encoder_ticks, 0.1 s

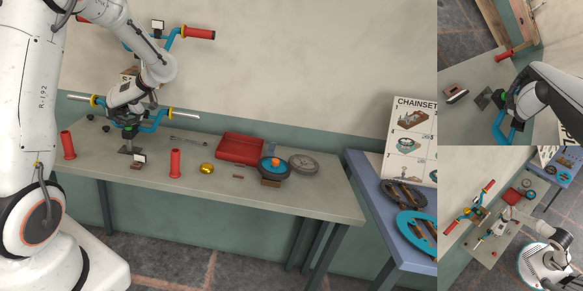R joints -17 19 107 32 69 -167, 537 307 916, 33 24 -91, -60 80 -1, 0, tips 24 57 155, 26 75 158, 9 62 105, -14 57 94, -30 55 85. Torso joints 463. Base. Camera -29 -403 1377, 74 42 -52, 54 -83 10
1853,2267,3261,2417,2835,152,0,24,57,155,26,75,158,9,62,105,-14,57,94,-30,55,85,463,0,0,2048

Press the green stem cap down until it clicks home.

1852,2268,3263,2420,2832,150,0,24,59,153,27,71,156,9,61,100,-14,57,90,-30,55,81,463,0,0,2048
